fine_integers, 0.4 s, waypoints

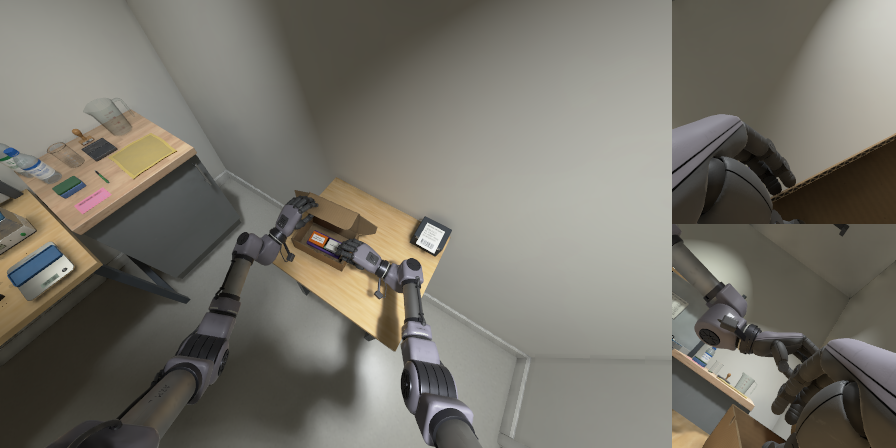R 535 58 111, 25 78 -57, 18 54 82, 24, tips 15 27 124, 22 66 125, 5 66 125, -13 67 122, -32 68 109. L 645 189 205, 77 -49 -41, -40 12 -91, 30, tips 15 -26 124, 22 -69 125, 5 -72 126, -13 -72 121, -33 -69 109. Base. Head 12 60. Camera 226 14 875, 49 10 -87, 21 -98 0
53475,5780,11143,4181,26302,13808,2372,1519,2743,12425,2218,6609,12511,500,6621,12504,-1253,6677,12167,-3237,6755,10925,64505,18857,20547,-12230,19487,-13470,3004,1500,-2574,12439,2248,-6942,12549,500,-7214,12559,-1298,-7169,12147,-3265,-6886,10887,0,0,0,2097,10460

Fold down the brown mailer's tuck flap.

53263,5626,10619,4180,26322,13751,4253,1027,850,12525,2208,6605,12493,500,6658,12489,-1280,6670,12171,-3198,6747,10923,63823,18818,17878,-12913,20395,-12851,3832,1496,-1957,12437,2267,-7438,12551,500,-7443,12510,-1327,-7587,12175,-3416,-7529,10889,-5,-7,-1,2093,10461
